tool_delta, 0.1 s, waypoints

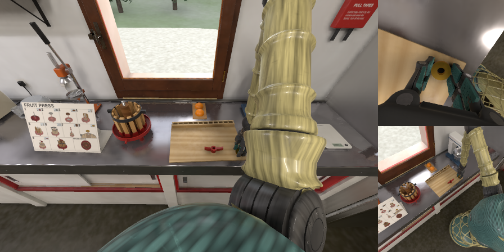R 306 721 510, 1 100 0, 13 0 -99, 41. Base. Head -40 45. Camera 753, 0 71 71, 100 0 0

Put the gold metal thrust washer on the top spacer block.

R499500476500500499490 B500500500 E500500
